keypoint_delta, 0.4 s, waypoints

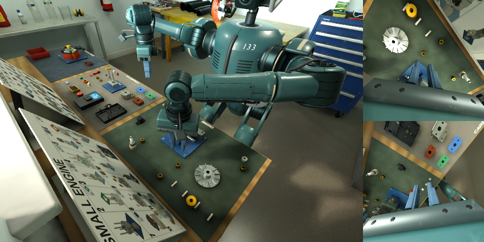R -130 342 680, 1 100 0, -2 0 100, 20. L -1 423 360, 0 100 0, -98 0 18, 20. Base. Camera 528, 1 67 75, 100 -2 0

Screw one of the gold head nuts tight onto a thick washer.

R500500500 L500552491500499503499499499
